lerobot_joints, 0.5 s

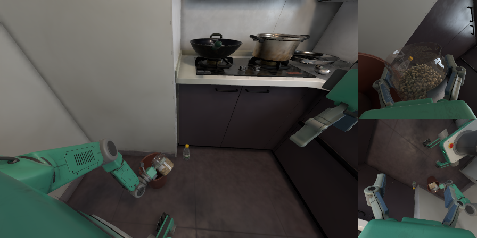R joints 139 33 63 114 -52 -79 25, 399 -168 916, 0 0 -100, -67 74 0, 116. L joints 46 27 38 63 130 -87 36, 475 331 358, 99 -14 -3, -6 -61 79, 106. Torso joints 95. Base. Head 24 40. Camera 120 36 1108, 70 31 -65, 41 -91 0
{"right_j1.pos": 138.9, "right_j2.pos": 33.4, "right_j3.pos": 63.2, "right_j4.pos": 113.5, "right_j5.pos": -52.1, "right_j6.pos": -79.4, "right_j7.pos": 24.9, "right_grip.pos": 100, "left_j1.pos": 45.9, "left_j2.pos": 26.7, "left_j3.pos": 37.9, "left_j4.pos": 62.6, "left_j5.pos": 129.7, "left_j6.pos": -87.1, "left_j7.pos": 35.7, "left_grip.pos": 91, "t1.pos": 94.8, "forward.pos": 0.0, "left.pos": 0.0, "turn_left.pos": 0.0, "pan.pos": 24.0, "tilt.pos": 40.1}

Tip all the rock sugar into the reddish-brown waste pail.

{"right_j1.pos": 138.8, "right_j2.pos": 33.4, "right_j3.pos": 63.2, "right_j4.pos": 113.6, "right_j5.pos": -52.2, "right_j6.pos": -79.3, "right_j7.pos": 24.9, "right_grip.pos": 100, "left_j1.pos": 41.4, "left_j2.pos": 26.6, "left_j3.pos": 42.8, "left_j4.pos": 55.8, "left_j5.pos": 126.1, "left_j6.pos": -83.9, "left_j7.pos": 72.6, "left_grip.pos": 83, "t1.pos": 95.6, "forward.pos": 0.0, "left.pos": 0.1, "turn_left.pos": 0.0, "pan.pos": 23.9, "tilt.pos": 40.1}
